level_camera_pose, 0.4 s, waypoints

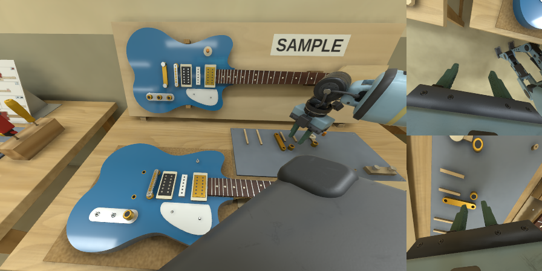R 368 384 372, 0 100 -1, 45 -1 -89, 32. L -464 271 -92, 0 100 0, 100 0 -8, 70. Base. Head -32 45. Camera 1303, 0 71 71, 100 0 0
R592596343500600499545499411032 L384568227500600500600500492070 B500500500 E500500

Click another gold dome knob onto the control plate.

R594597344500600500545500411032 L384568227500600499600500492069 E501500
